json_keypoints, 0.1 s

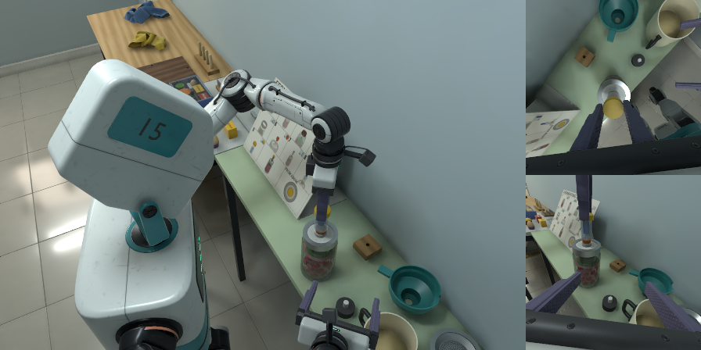R 450 -93 189, 44 78 -44, 87 -50 0, 128. L 451 105 266, 0 1 -100, -40 -92 0, 40. Base. Camera 224 -529 1035, 9 71 -70, 98 -17 -4
{"right": {"points": [396.7, -185.9, 242.2, 386.1, -55.8, 189.2, 514.1, -129.2, 188.8]}, "left": {"points": [451.8, 104.6, 386.0, 439.5, 77.7, 265.9, 463.5, 132.8, 266.1]}, "base": [0.0, 0.0, 0.000]}

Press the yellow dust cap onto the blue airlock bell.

{"right": {"points": [396.7, -185.7, 242.3, 386.1, -55.7, 189.3, 514.1, -129.1, 188.8]}, "left": {"points": [451.8, 104.7, 379.9, 441.5, 82.2, 259.8, 461.5, 128.1, 260.0]}, "base": [0.0, 0.1, 0.000]}
